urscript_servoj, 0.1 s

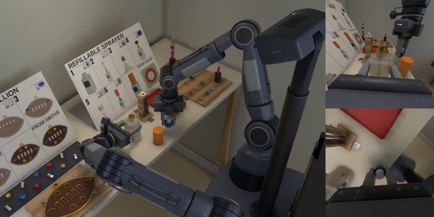R joints 2 25 10 108 -30 54 -91, 431 -202 65, 0 0 -100, -89 -45 0, 31. L joints 0 72 15 64 52 68 55, 546 -122 70, -22 -96 -14, -97 22 0, 49. Torso joints 496. Base. Camera -91 856 1214, 34 -66 -67, -89 -46 0
servoj([0.0425, 0.4349, 0.1726, 1.8835, -0.5276, 0.9441, -1.5799]) # right
rq_move(183) # right
servoj([0.0032, 1.2639, 0.2673, 1.1219, 0.9038, 1.1850, 0.9649]) # left
rq_move(141) # left
set_torso([0.496])
set_base([0.000, 0.000, 0.0000])

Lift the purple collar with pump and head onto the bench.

servoj([0.0184, 0.4854, 0.1179, 1.9109, -0.5547, 0.8607, -1.4094]) # right
rq_move(252) # right
servoj([0.0031, 1.2635, 0.2674, 1.1226, 0.9034, 1.1838, 0.9632]) # left
rq_move(163) # left
set_base([0.000, 0.000, 0.0002])
